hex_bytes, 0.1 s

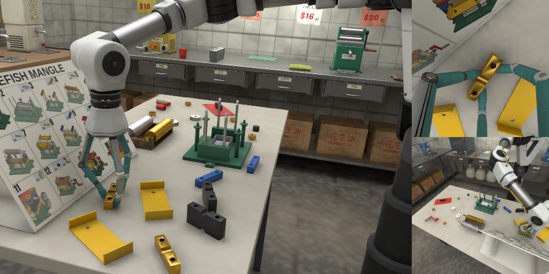R -187 400 709, 0 100 0, 100 0 6, 31, tips 0 -7 200, 23 18 200, -24 18 201. Base. Camera 413, 2 34 94, 100 -6 0

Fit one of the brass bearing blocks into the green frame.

800800800800800800D7C800800800800800800800800800800800800
